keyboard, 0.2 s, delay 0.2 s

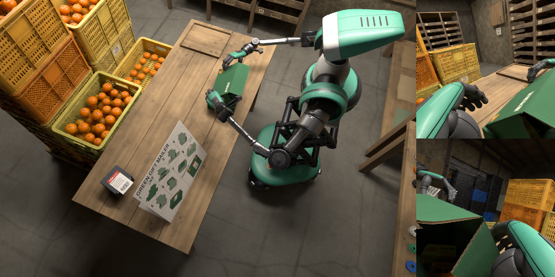R 153 1292 1134, -35 71 -61, -81 -56 -19, 65, tips 16 9 124, 21 90 125, 4 87 126, -13 84 122, -27 86 110. L 68 1228 886, 17 81 56, 66 33 -68, 67, tips 15 -6 124, 21 -87 125, 4 -88 125, -12 -88 122, -28 -90 109. Base. Camera 1409, 1 89 46, 100 -1 0

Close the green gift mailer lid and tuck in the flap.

R> x11 thumb 0 -3 0 index 1 2 -1 L> d8 r17 w9 k7 q3 l1 z7 thumb 0 1 0 index 0 -2 0 middle 0 -2 0 ring 0 -1 0 little 0 -1 0
